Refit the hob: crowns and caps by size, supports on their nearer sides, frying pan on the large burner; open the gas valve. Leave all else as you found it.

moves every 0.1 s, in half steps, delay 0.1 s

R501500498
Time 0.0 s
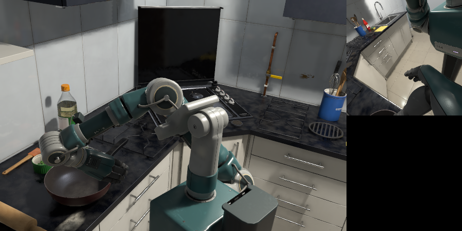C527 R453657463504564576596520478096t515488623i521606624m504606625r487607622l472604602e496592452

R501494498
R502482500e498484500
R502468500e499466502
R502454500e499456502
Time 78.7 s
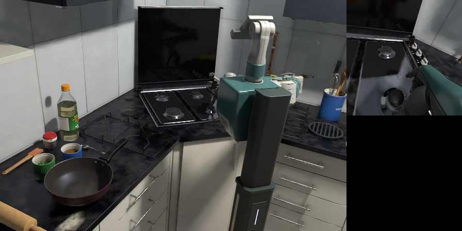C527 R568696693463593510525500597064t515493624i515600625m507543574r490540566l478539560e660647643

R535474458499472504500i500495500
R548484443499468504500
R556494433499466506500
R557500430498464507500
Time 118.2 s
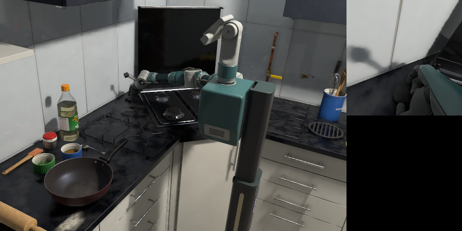C527 R439713721463593494484500599030t516516608i516578608m506544569r490541562l479540556e533652658

R507462496500504500500
R514456497500508500500t500508498i501493498m500500498r500500498
R526438498500514500500
R544424502500518500500t500508498i501491497m500501498r500501498l501500499
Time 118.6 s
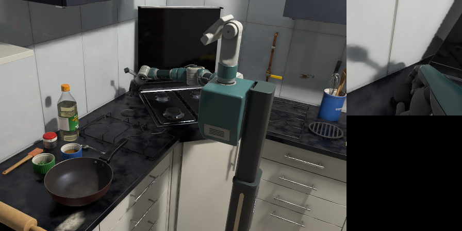C527 R441703721463593496490500599030t516516608i516578608m506544567r490541560l478541554e537648662

R569432506500522500500t500510497i501489497l500500498
R591454511500524500500
R606478513500524500500t500511497i502488497m500500498r500501498l500501498
R610492512498522500500
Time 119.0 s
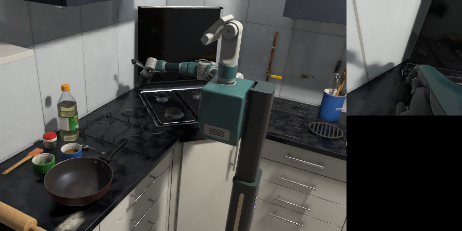C527 R459693724463593503507499600030t517517608i516579608m506545565r490542558l478541552e554643667

R610500512498520500500t500512497i502486496m500500498
R608500513500520500500
R608500513500520500500
R608500513500520500500
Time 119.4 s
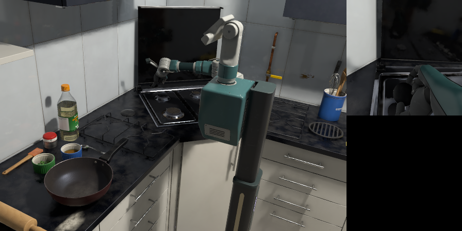C527 R482693727463593509522500598030t517517608i516578608m506545563r490543557l478542551e573641669

R609498515500520498500
R609498515498522499500
R609498515498522500500
R608498513500520500500
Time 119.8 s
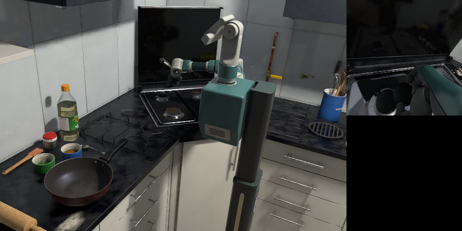C527 R508693732465593515539500592030t517517608i516578608m506545563r490543557l478542551e589637667

R608498513500520500500
R608498513500522500500
R609498515500522500500
R607500515500520498500
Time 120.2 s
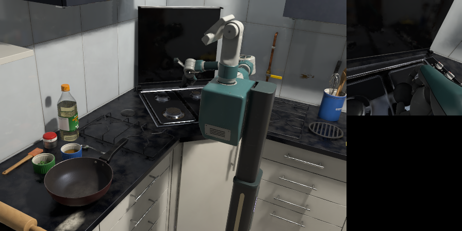C527 R528693735467592519551500586030t517517608i516578608m506545563r490543557l478542551e603632663

R604506514500520498500
R600514513500522500500
R587528510500520500500
R567540506500518500500
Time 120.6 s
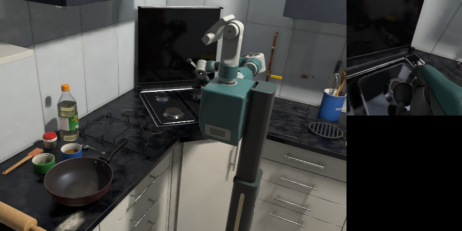C527 R549696738471593524563500578030t517517608i516578608m506545563r490543557l478542551e612627659

R544540504500514500500
R527532502500510500500
R512518499
hold
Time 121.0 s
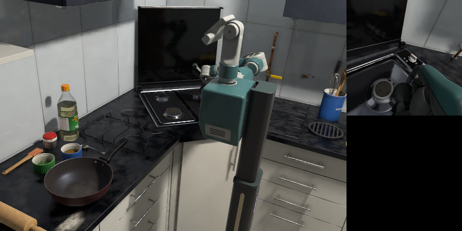C527 R556704739472593526569500573030t517517608i516578608m506545563r490543557l478542551e612627659

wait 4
R500498498
hold
R500498498
hold
hold
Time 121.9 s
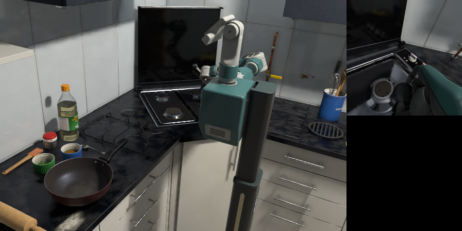C527 R556704739473593526569500573030t517517608i516578608m506545563r490543557l478542551e611627659

R486500510t499512496r499500499l500500499
R472504521
R460510530
R459512533
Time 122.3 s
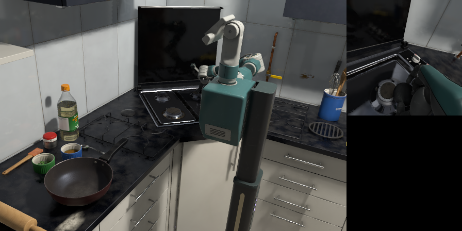C527 R551705743473593526569500573030t516517608i516579608m506545563r490543556l478542551e606631662

R467512527
R480512519
R492506508
hold
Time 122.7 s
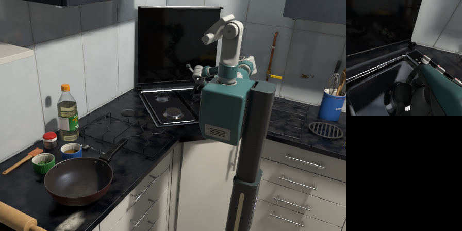C527 R545708748473593526569500573030t516517608i516579608m506545563r490543556l478542551e600634664

hold
hold
R501498498t499512496i502485495
R502500500t500513496
R502504500
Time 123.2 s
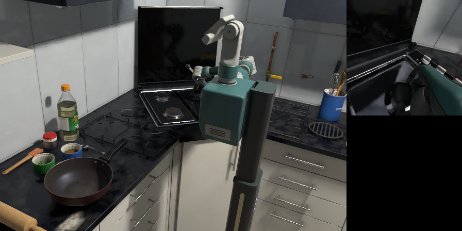C527 R545708748473593526569500572030t516517608i516579608m506545563r490543556l478542551e600634664

R502504500
R501498498
hold
hold
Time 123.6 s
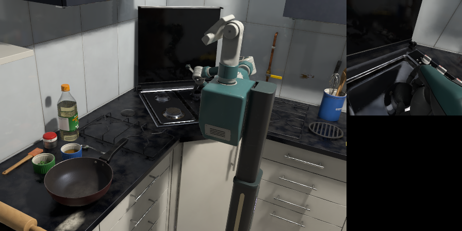C527 R546708749473593526569500572030t516517608i516579608m506545563r490543556l478542551e600635664

hold
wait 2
Rt499513496
Rt499506498i501493498
R501498498t500499500i500500501
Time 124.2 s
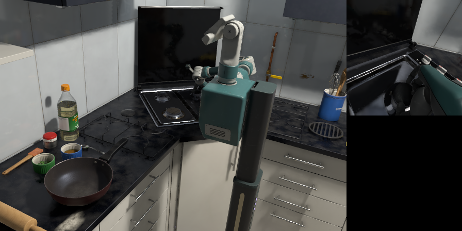C527 R546708749473593526569500573030t516517608i516579608m506545563r490543556l478542551e600635664

Ri500501502
Rt500498501i499502503
Rt499497502i499503504
Rt499494507i500505508m500499503r500499502l500499501
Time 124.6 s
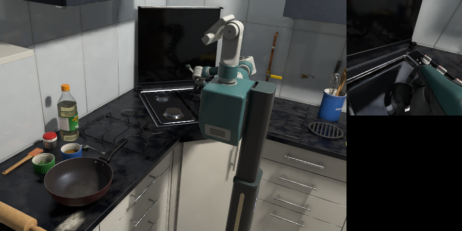C527 R546708749473593526569500572032t516515608i515580611m506545563r490543556l478542551e600635664

Rt499494507i500503505m500500506r501497503l501498505
Rm500499507r500498506l501499504
Rm500500506r500499504l501498504
Rm500500505r500500503l501499504
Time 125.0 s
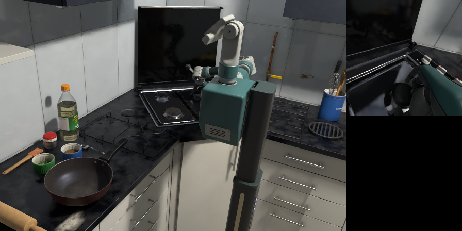C527 R546708749473593526569500572040t515509616i515584617m506544571r490540561l478540555e600635664

R500490498r500500502l500499504
R500476498m500500502r500500502l500501503
R506458492r500500502l500500502
R517442484r500500502
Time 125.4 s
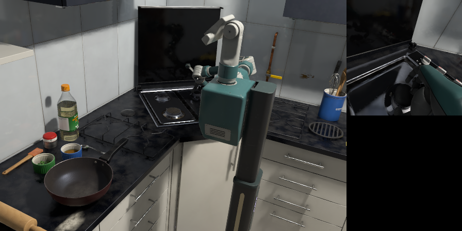C527 R546704749473593526569500573040t515509616i515584617m506544574r490540564l478539559e601633664

R517450484r500500502
R508476490
R501496496r500500501
hold
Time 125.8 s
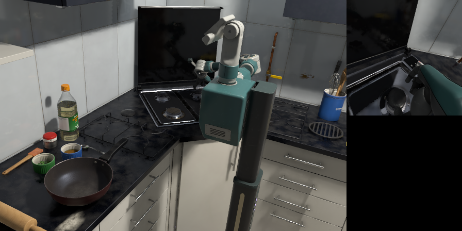C527 R548698747472593526569500573040t515509616i515584617m506544574r490540565l478539560e605631662

Ri500501501
R499488494500498500500t500497506i500507509
R491474488500494500500t497495508
R469470473500488502500t500495507
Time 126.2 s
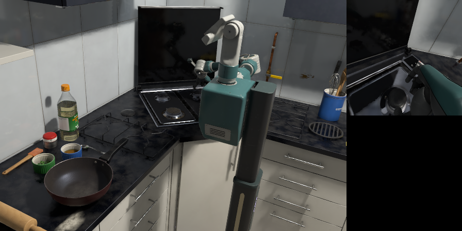C527 R547697747472593525568500573045t515507619i515590623m506544574r490540566l478539560e606630662

R443480454501482504500t500498503i500500501
R426490442501478504500t503498501
R418496436501478504500t503498501
R415498432501478504500t500498500
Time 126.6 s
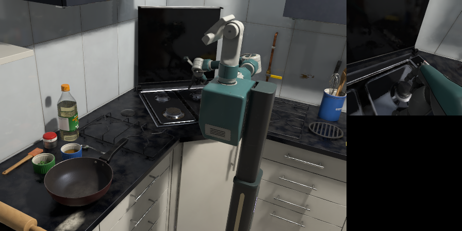C527 R535693737467592522558501582049t515503624i515591625m506544574r490540566l478539560e605631662

R413500431501478504500
R415498432501478504500
R415498432501478504500
R415498432501478504500
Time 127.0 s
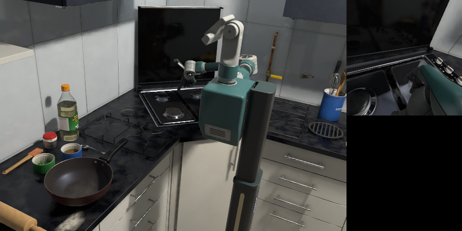C527 R513693722461591516542502591051t515502624i515591625m506544574r490540566l478539560e600633664

R415500432500478502500
R415498432500478502500
R414498433501476504500
R414498435501476504500e451518510
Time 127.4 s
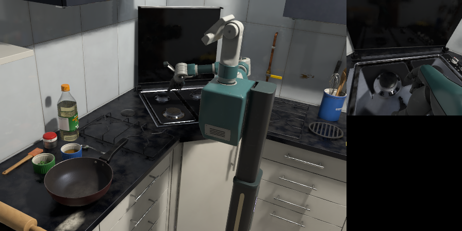C527 R497693709458590511529502596051t515502624i515591625m506544574r490540566l478539560e591638667

R416498434501478504500e447516509
R415498432501478504500e444516507
R415500432501478504500
R414498435501478504500
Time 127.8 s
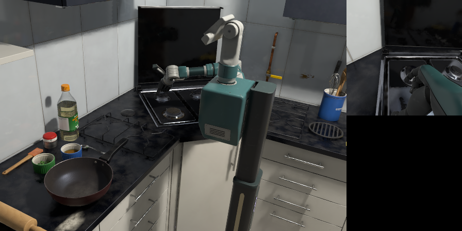C527 R476693694454589503510501599051t515502624i515591625m506544574r490540566l478539560e579642669

R416498434501478504500
R418504434501478504500
R421514437501478504500
R431530447501478504500
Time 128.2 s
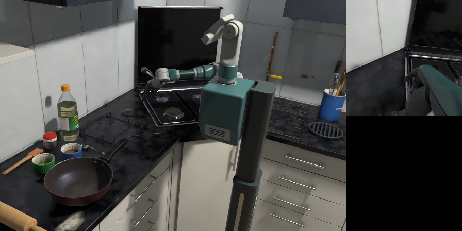C527 R460694682453588497496501600051t515502624i515591625m506544574r490540566l478539560e565647668

R446542456501480504500
R463544468501484504500
R476536479501488504500
R488524486
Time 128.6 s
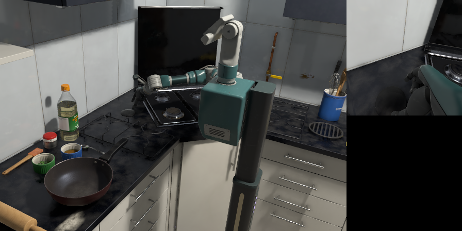C527 R449702674451587491483500598051t515502624i515591625m506544574r490540566l478539560e559652666

R496510493
hold
R501498498
hold
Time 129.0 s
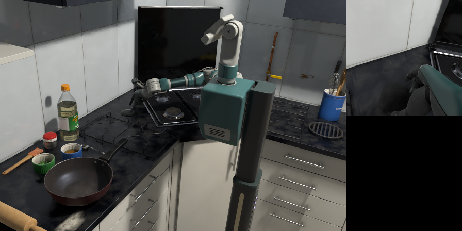C527 R448705673451587491481500598051t515502624i515591625m506544574r490540566l478539560e558653666

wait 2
R497502497
R495506495
R495508495
R495506497
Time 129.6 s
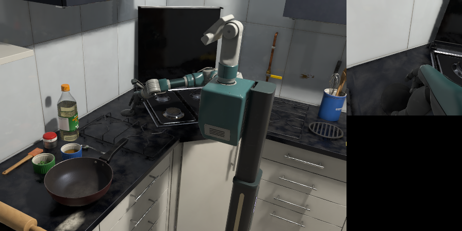C527 R446706673451587491481500598051t515502624i515591625m506544574r490540566l478539560e557653666

R495506497
R495508495
R497508495
R497506495
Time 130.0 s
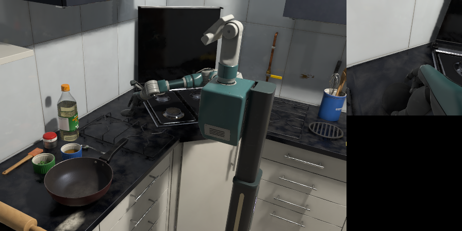C527 R445708672451587491481500598051t515502624i515591625m506544574r490540566l478539560e556654665

R497506497
R495506497
R497506497
R497506497
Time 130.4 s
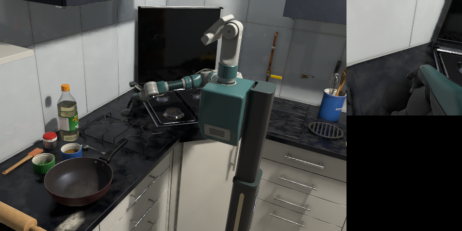C527 R444710672451587491481500598051t515502624i515591625m506544574r490540566l478539560e555655665

R499508496
R501508498
R501508498
R501508498
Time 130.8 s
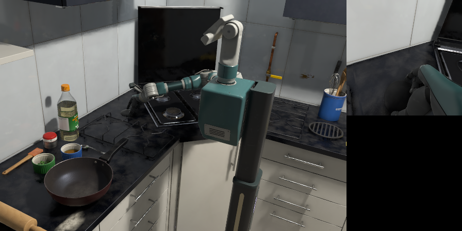C527 R444711672451586491481500598051t515501624i515591625m506544574r490540566l478539560e554656665

R501498498t500501500i500501500
hold
hold
hold
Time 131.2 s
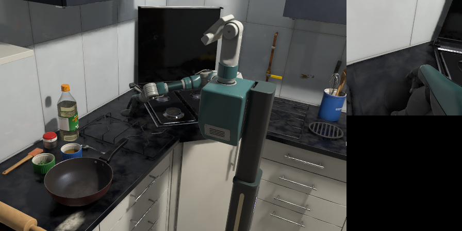C527 R444711672451587491481500598051t515502624i515591625m506544574r490540566l478539560e554656665

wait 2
R501504498
R501508498t500502500i500498499
Rt500506494i500495495
Rt500507493i500494493
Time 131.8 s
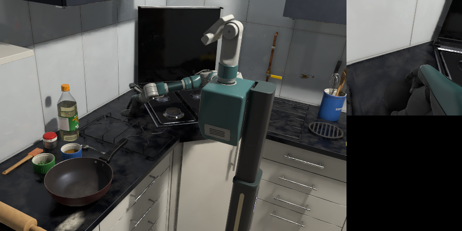C527 R444711672450586491481500598051t516502624i515591625m506544574r490540566l478539560e554656665

Rt499506493i500494492
R501502496t499507499i500493501
Rt499517500i501480502m500500498r500501498l501501498
Rt500528498i502468500m500500497r500500497
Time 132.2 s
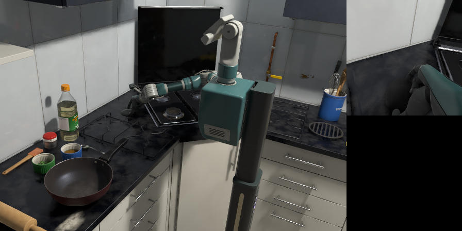C527 R444712672451587491481500598048t516505619i515592620m506544574r490540566l478539560e554656665

R500502498500498500500t502531495i503464495m500500497l501500497
Rt502531494m500500497r500500497l501500497
Rm500500497r500500497
Rm500500497r500500497l500500498
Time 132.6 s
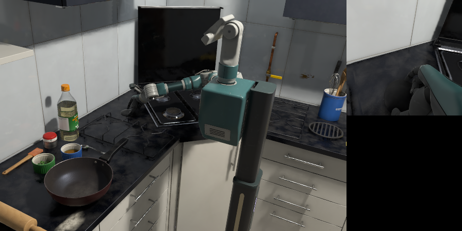C527 R444712672451586491481500598045t518507621i515591622m506544570r490540562l479539556e554656665

Rt499530492i503465494m500500497r500500497l500500498
hold
Rt497529492m500500497r500501497l500501498
hold
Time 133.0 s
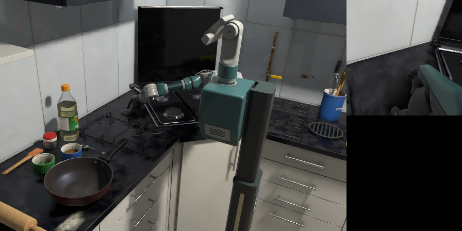C527 R444712672451586491481500598044t519509622i515592622m506544566r490540558l479540553e554656665

R501502496m500500497l500501498
R501500496
R501496496m500501498r499501499l500501499
R501492498
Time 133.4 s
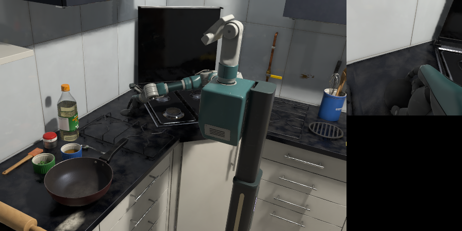C527 R444712672451586490481500598043t518511623i515593622m506544563r490541557l478541552e554656665

R501486498
R501480498t497526491r500502499
R501476498
R505468497502504500500
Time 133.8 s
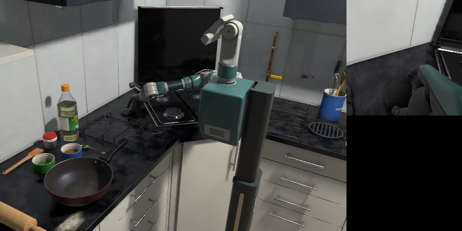C527 R444709672451587490481500598043t517511623i515593622m506545563r490543556l478541551e555655665

R514456497500508500500
R534438498500514500500
R559428498500520500500
R586444498500522500500
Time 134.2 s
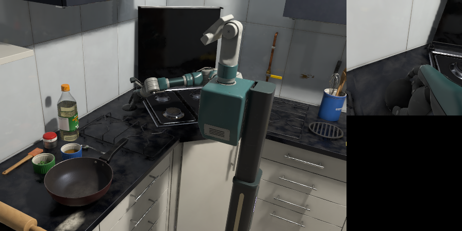C527 R449699672450587494488500599043t516511623i515593622m506545563r490543556l478541551e559650667

R604472497500524500500
R615490499500522500500
R617498498500522498500
R616500496500522498500
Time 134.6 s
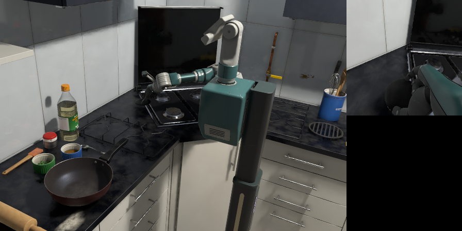C527 R471693673450586503505500600043t516511623i515593622m506545563r490543556l478541551e576646668

R616500494500520498500
R618500494498520499500
R617498492498522500500
R617498490500522500500
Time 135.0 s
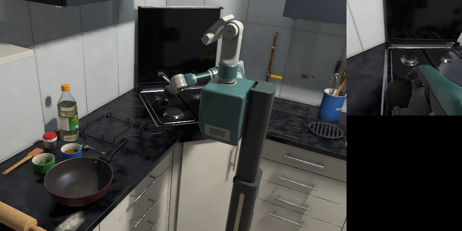C527 R495693672451587510520500598043t516511623i515593622m506545563r490543556l478541551e594638666

R612502487500520498500
R603514483500518498500
R588524481500516498500
R562530483500512500500
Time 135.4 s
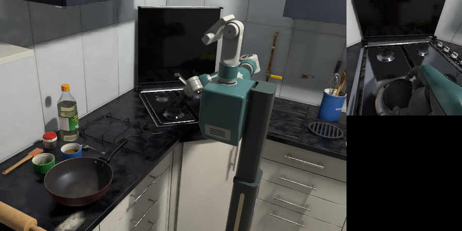C527 R520696669454587517535500594043t516511623i515593622m506545563r490543556l478541551e607629661

R536528487500508500500
R517518492
R505506497500502498500
hold
